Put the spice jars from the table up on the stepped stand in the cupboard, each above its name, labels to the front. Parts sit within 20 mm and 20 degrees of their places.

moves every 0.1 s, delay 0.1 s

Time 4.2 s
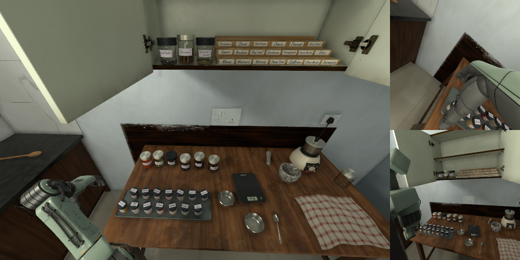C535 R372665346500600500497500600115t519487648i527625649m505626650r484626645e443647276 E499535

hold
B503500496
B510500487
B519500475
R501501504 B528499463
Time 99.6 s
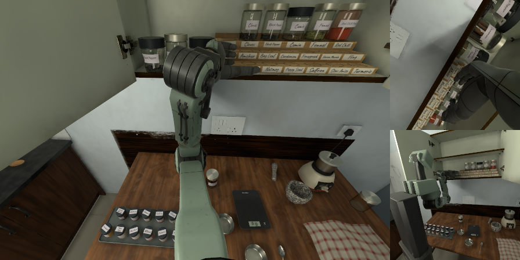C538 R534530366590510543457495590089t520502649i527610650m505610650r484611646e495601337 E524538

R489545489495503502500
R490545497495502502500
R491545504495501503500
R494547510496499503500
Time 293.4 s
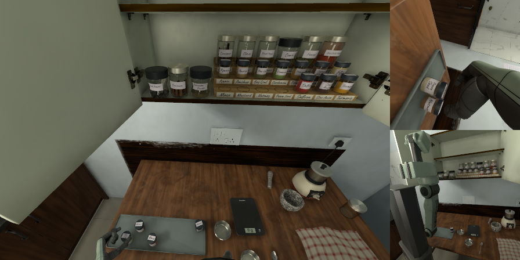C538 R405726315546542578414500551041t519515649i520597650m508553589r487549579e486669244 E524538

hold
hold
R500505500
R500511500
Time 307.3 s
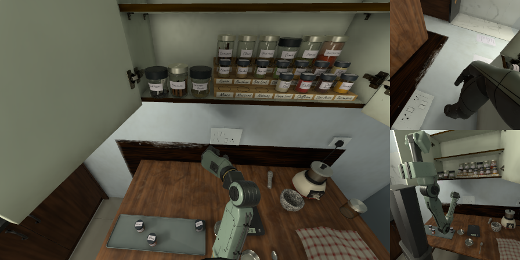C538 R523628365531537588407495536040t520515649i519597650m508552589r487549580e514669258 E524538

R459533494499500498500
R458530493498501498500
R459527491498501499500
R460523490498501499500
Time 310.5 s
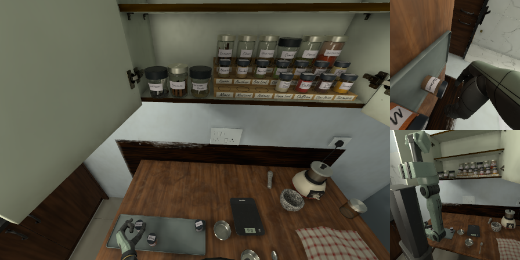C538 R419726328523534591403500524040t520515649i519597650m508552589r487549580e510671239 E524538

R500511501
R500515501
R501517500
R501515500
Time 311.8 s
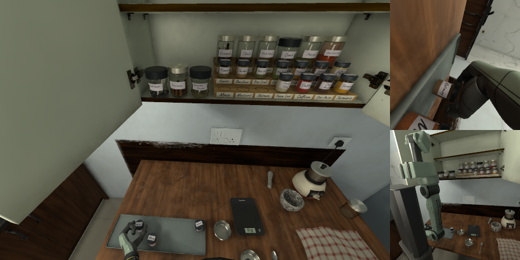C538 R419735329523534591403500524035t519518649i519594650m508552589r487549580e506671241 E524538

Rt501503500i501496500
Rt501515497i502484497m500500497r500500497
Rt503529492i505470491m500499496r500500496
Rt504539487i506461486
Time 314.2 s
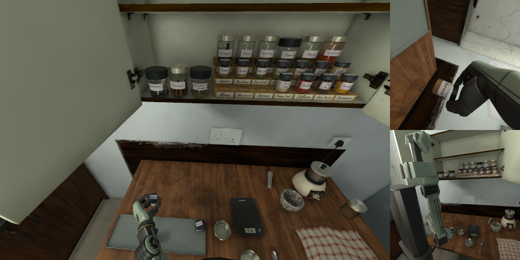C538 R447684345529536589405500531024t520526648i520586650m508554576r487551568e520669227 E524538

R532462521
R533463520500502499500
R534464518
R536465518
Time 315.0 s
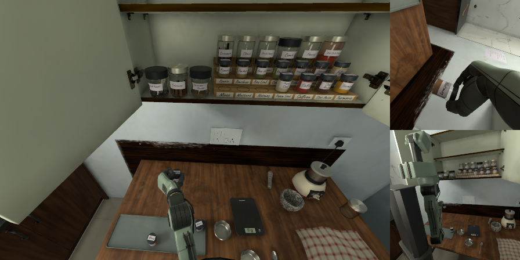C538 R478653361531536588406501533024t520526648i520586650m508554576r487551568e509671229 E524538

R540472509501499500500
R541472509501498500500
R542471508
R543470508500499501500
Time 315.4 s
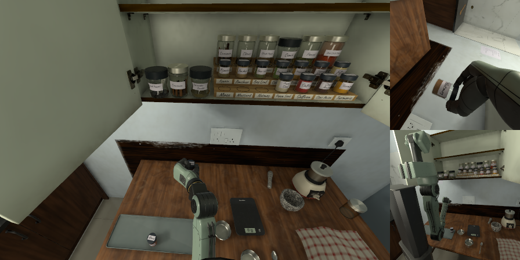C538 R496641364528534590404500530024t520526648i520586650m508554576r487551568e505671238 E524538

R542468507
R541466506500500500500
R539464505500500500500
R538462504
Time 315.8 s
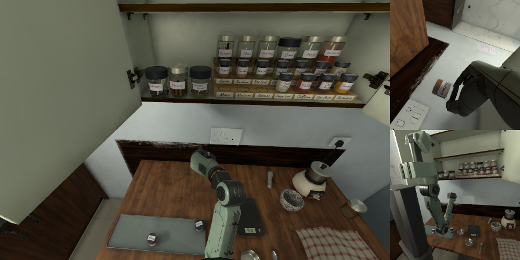C538 R514626367526534590404499528024t520526648i520586650m508554576r487551568e510670256 E524538

R535460503
R532457501499502500500
R529455499499503500500
R526453498500503500500
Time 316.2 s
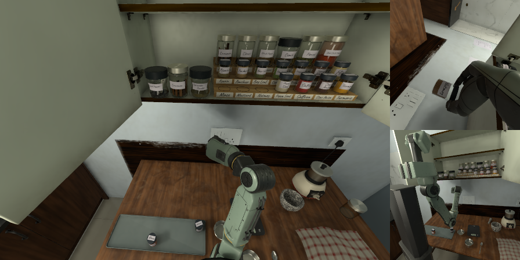C538 R529608368527535590404499529024t520526648i520586650m508554576r487551568e524663276 E524538

R524453498500503500500
R523452498
R521451498500502500500
R521450499500503499500
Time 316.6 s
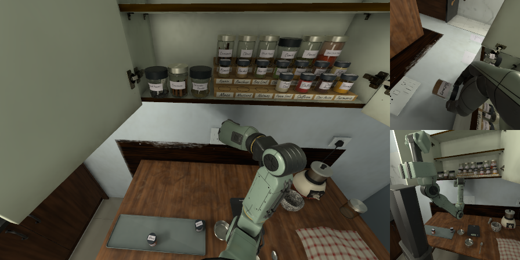C538 R540587367530535589405499532024t520526648i520586650m508554576r487551568e542649293 E524538

R520450500
R519450500499502500500
R518452502499502500500
R517456504500502500500
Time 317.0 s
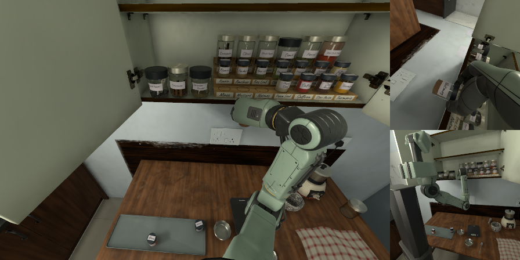C538 R549565366533536587406500535024t520526648i520586650m508554576r487551568e558629305 E524538

R515462506501502500500
R512469507
R507480505500501500500
R503492502
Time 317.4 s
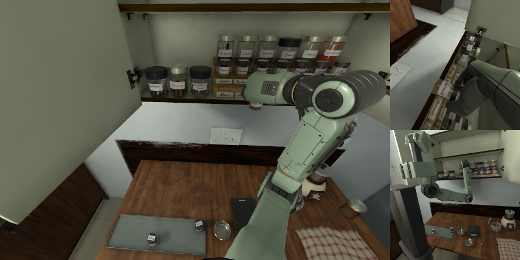C538 R555550369534536587407500537024t520526648i520586650m508554576r487551568e566611311 E524538

hold
hold
R500499501
R504491505
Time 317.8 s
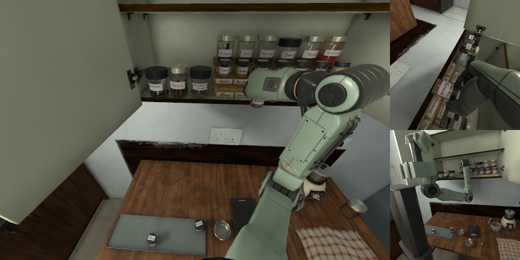C538 R556549369535536587407500537024t520526648i520586650m508554576r487551568e567609312 E524538

R509481511501501500500
R513475518
R515474524500501500500
R515479528
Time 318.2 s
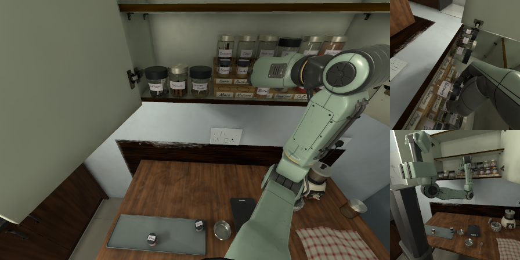C538 R560541376535536586408500538024t520526648i520586650m508554576r487551568e568603314 E524538

R514486529501501499500
R512495527
R510502523501501500500
R508509519501501500500
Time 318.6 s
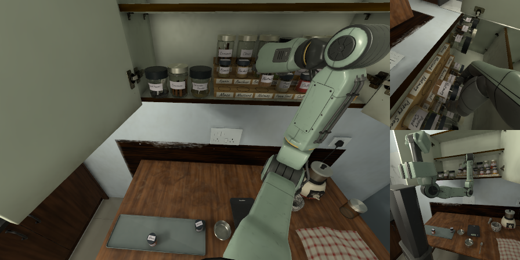C538 R566536388536536586408500539024t520526648i520586650m508554576r487551568e567596318 E524538

R506515514
R503517508
R501514503
R500507500
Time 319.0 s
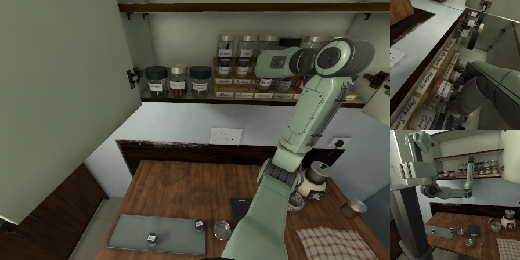C538 R568542393537535586408500540024t520526648i520586650m508554576r487551568e565600318 E524538

R500503499
hold
hold
Rt502518496i502482496
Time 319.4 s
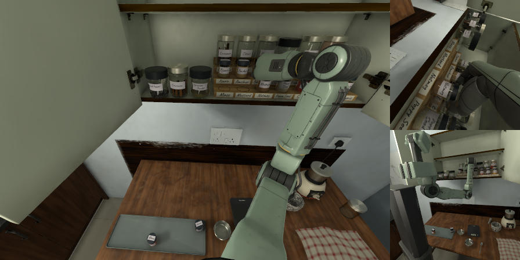C538 R568544393537535586408500540025t520526648i520586650m508554576r487551568e564602318 E524538

Rt501506499i501494499
Rt500499500i500501500
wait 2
Rt500499500i500501500
Rt500497500i500503500
Rt500493500i500507500m500499504r500499503
Rm500498508r500498507
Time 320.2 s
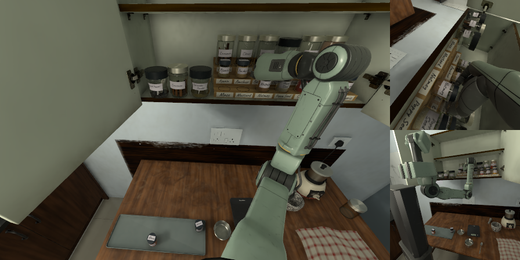C538 R568544393537535586408500540030t520522649i520590650m508554576r487551568e564602318 E524538

Rt500496500i500503500m500498509r500497508
Rm500499508r500498508
Rm500500506
Rr500500503
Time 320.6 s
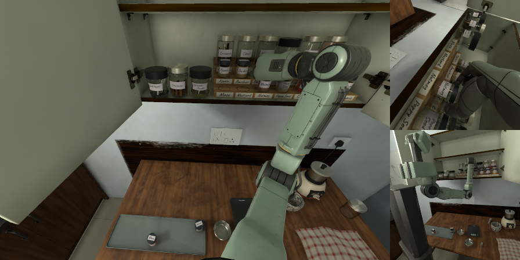C538 R568544393537535586408500540036t520517649i520594650m508552586r487548577e564602318 E524538

hold
Rr500500501
hold
Rm500500501
R499500499
R496500493
R493501486
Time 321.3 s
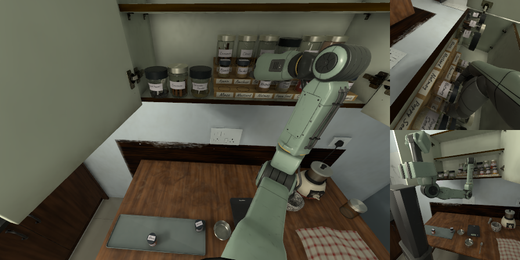C538 R568544392537535586408500540037t520517649i520594650m508552590r487548580e564602318 E524538

R490504478
R488510473499499501500
R486519470498498502500
R484527469497496503500
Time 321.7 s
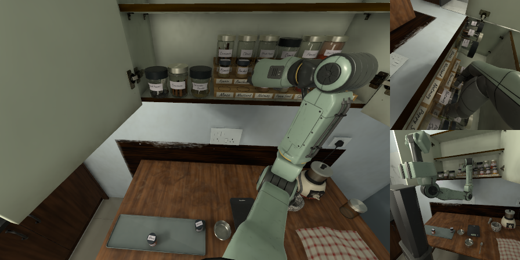C538 R563547382536535586408499539037t520517649i520594650m508552590r487548580e565606315 E524538

R483534471496496504500
R484540474496496504500
R484544479496495504500
R485547482495495504500
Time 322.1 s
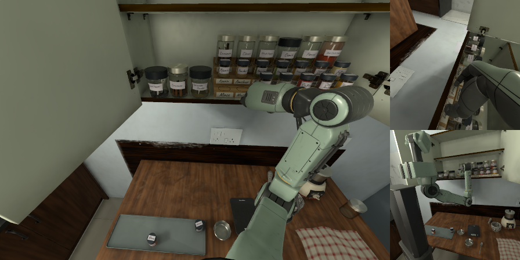C538 R556562370530541586406496534037t520517649i520594650m508552590r487548580e564619308 E524538

R485548485495496504500
R486549487495496504500
R486549487495496504500
R486548488495496503500
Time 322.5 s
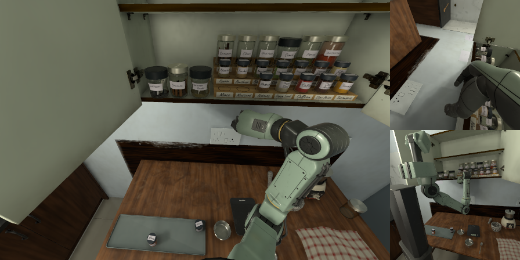C538 R549584363522548585404493528037t520517649i520594650m508552590r487548580e557636298 E524538

R486548488495496503500
R486549489495496504500
R486549489495496504500
R486549489496496504500
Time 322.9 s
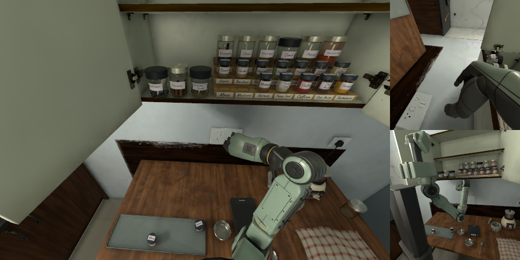C538 R543606358514554583403490523037t520517649i520594650m508552590r487548580e546652285 E524538

R486549489496496503500
R486549489495496503500
R486549489495496504500
R486548489495496504500
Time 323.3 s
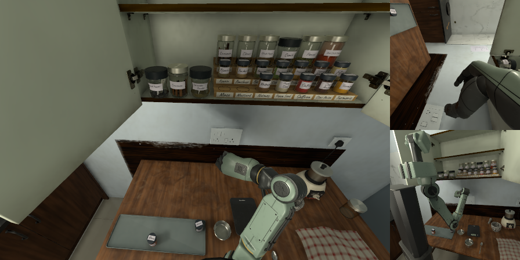C538 R536628353507560580403486518037t520517649i520594650m508552590r487548580e532663270 E524538

R486549489496496503500
R487549489496496503500
R486549488495496503500
R486548489495496503500
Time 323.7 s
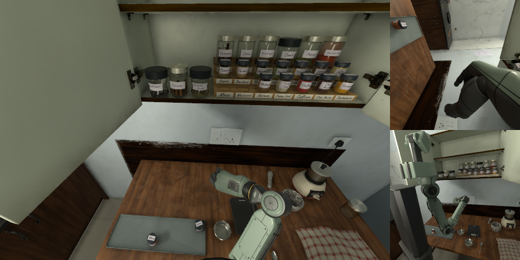C538 R530650348499565576403482513037t520517649i520594650m508552590r487548580e519669256 E524538

R486548489495496504500
R487549489496496504500
R487549489496496503500
R486549489495497503500
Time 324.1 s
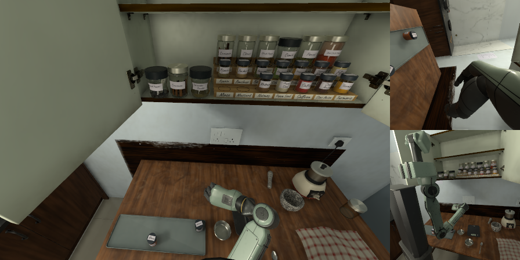C538 R523672343490569572403477509037t520517649i520594650m508552590r487548580e509671246 E524538

R486548489495497503500
R486549489496496503500
R487549490496496503500
R487549489495496503500
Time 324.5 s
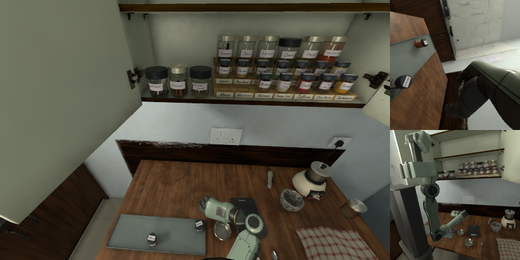C538 R517694338483573567404473505037t520517649i520594650m508552590r487548580e503671239 E524538

R486548489495497503500
R486547490496497503500
R487543490496497503500
R489538491496497502500
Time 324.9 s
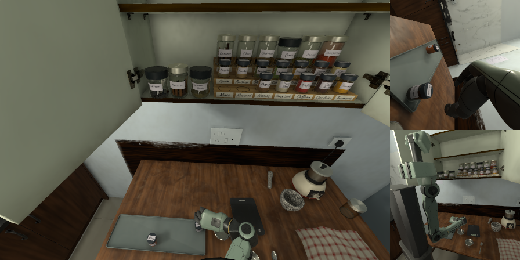C538 R510715333476576561405468501037t520517649i520594650m508552590r487548580e501671236 E524538

R491531493497497502500
R493523495
R496513498
R498504499499500500500
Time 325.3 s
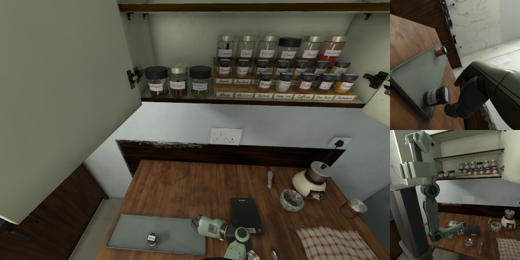C538 R506728330471577557406466499037t520517649i520594650m508552590r487548580e501671236 E524538

hold
hold
hold
hold
R500505500500499500500t500497500i500504500
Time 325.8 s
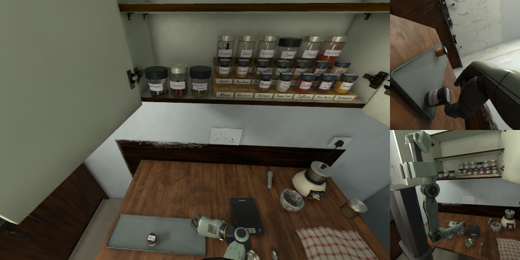C538 R506728330472577557406466500037t520517649i520594650m508552590r487548580e501671236 E524538

R500511499t500496500
R500515500500499500500
R500516500
R500514500
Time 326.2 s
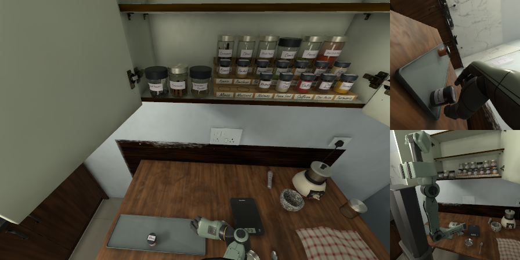C538 R506733330471577557406465498042t520514649i520598650m508552590r487548580e503671238 E524538

R500511500
hold
R500501499
hold
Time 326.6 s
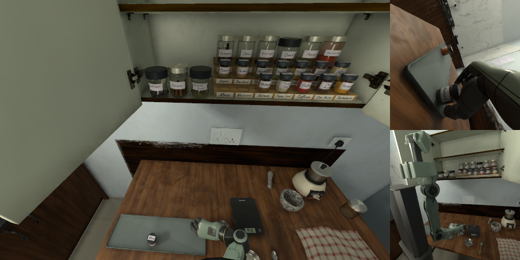C538 R506737330471577557406465498042t520513649i520598650m508552590r487548580e504671239 E524538

R500500500
Rt500503500i500498500
Rt500506500i500495500
Rt500509500i500492500
Rt500511500i500490500
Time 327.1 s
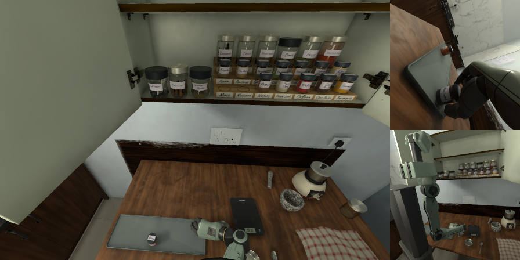C538 R506737330471577556406466498037t520517649i520595650m508552590r487548580e503671239 E524538

Rt500509499i500491499m500500499r500500499
Rt500499500i500499500m499500500r500501500
Rt501514497i502484497m500500498r500500498
Rt503530493i505470492m500500496r500500496
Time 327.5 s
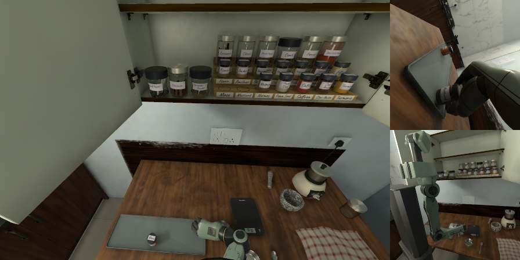C538 R506737330471577557406466498029t519522648i520589650m508552589r487549579e504671239 E524538

Rt504540488i506461487
Ri505464488m500500496r500500496
Ri505464488m500500496r500500497
Rt503534490i504467490m500500496r500500497
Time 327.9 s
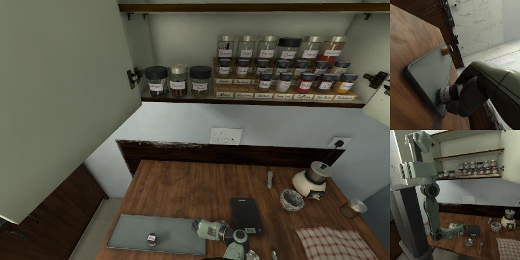C538 R506737330471577557406466498026t519524648i520586649m508552584r487548574e503671239 E524538

Rt503529492i503472492m500500496r500501497
R500499500t503524494i501477494m500500496r500501497
R500493500t503520496i503481496m500500496r500501497
R500484500t501517497i502484497r500501497
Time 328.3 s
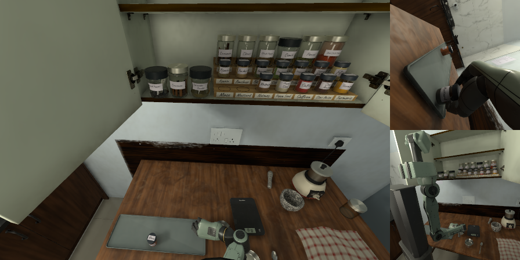C538 R506736330471577556406466498026t520524648i520586649m508552579r487549570e503671239 E524538

R501472501t500515497i502486497m500501498r500501498
R502463503t500514498i502487498r500502498
R505455506500501500500t500516497m500502499
R507450508500502500500t500519496i502483497m500501499
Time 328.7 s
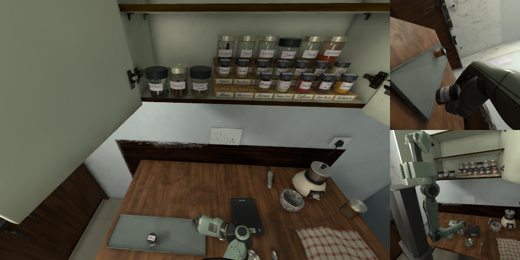C538 R507723331471577556406466499028t521523649i520587650m508553577r487551568e502671237 E524538

R508449509500503501500t500520496i502482496
R509449510500503501500t501521496i503481496
R509449511501503501500i503481496
R510449512501503500500
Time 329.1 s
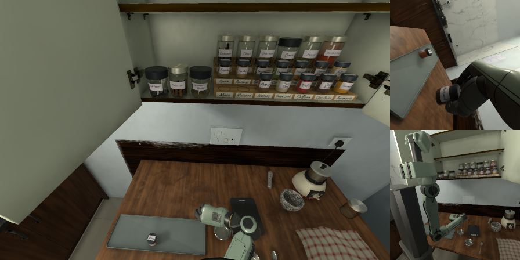C538 R511700335474578557406466503027t520524649i520587650m508554576r487552567e503671238 E524538

R510449512500503500500
R510449512500503501500t500519496i502482496
R510450512500503501500
R510450511500503500500
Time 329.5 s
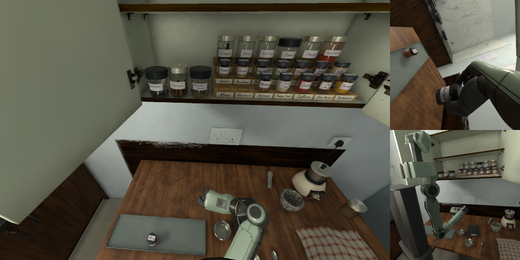C538 R515678340477578559406466508027t520524649i520587650m508554576r487552567e508671244 E524538

R510449512501503500500
R510450512501503501500
R511450512500503501500t501518497i503483497
R511450512500503500500
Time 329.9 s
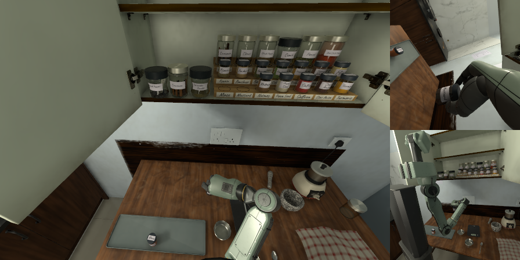C538 R520655345479577560407466512027t520524649i519587650m508554576r487552567e517670255 E524538

R511450512501503500500
R510450511501503501500
R510450511501503501500t500517497i501484497
R510449512501503500500t500516497i501485497
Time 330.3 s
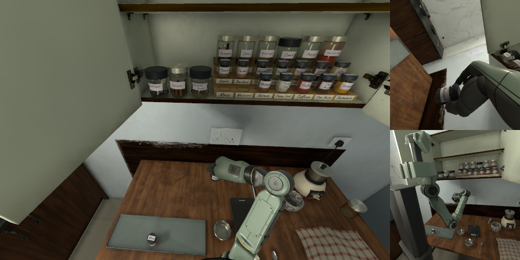C538 R525633350482577561408465516027t520524649i520587650m508554576r487552567e529664270 E524538

R510449512501504500500
R510450511501504501500t501515497i502486497
R510450511501503501500t501514498i502487498
R511450511501503501500
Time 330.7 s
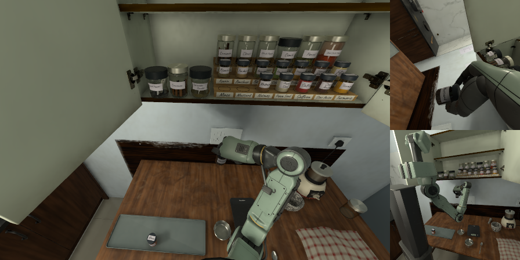C538 R529611355485577562409465521028t520523649i519587650m508554576r487552567e542653286 E524538

R511450511501503501500t500515497
R510450511502503501500
R510449511502503501500t500514498
R510449511501503501500
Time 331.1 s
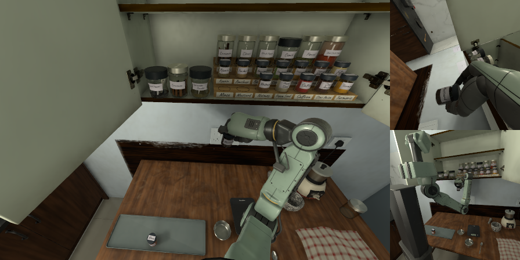C538 R534588360487576564410463525028t519524649i520587650m508554576r487552567e554637299 E524538

R510449511501503501500
R510451511
R510454511501502500500t500512498i501489498
R509457511501503500500
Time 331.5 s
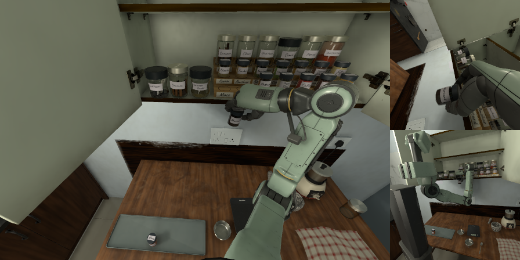C538 R539566365488575565412462527028t519523649i520587650m508554576r487552567e563618309 E524538

R507465510501503500500t500511498i501490498
R505473509
R503485506
Rt501514497i502488498
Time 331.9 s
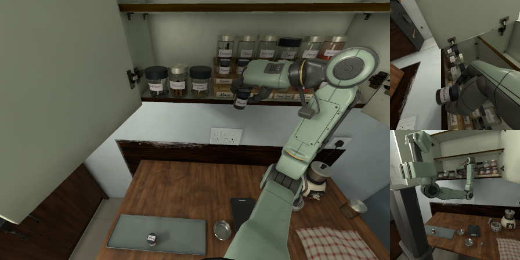C538 R542552370490575565412462530028t519523649i519587650m508554576r487552567e567603315 E524538

Rt501517497i502486498
Rt501518497i502485497
R500498501500501500500t501518497i502483497
R502490506t500517497i502484497
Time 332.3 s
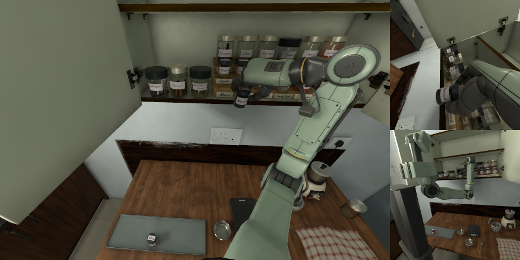C538 R542552370490575566413462530027t519524649i519587650m508554576r487552567e567602315 E524538

R505480512500501500500t500515497i502485497
R507474520499502499500t500514497i502486497
R508473526499503499500t500513498i502487498
R508478529499503499500i502488498
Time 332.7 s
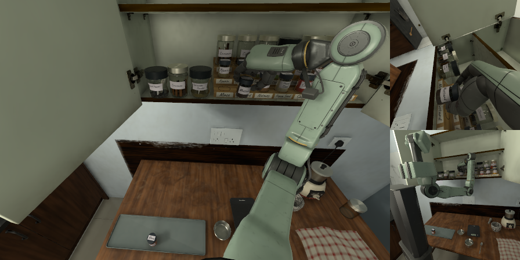C538 R544543377492576565413463532028t519523649i519586650m508554576r487552567e567594318 E524538

R508485529499503499500t501516497i502487497
R508494527500503498500
R508502524
R506510520500502499500t501519496i502484497
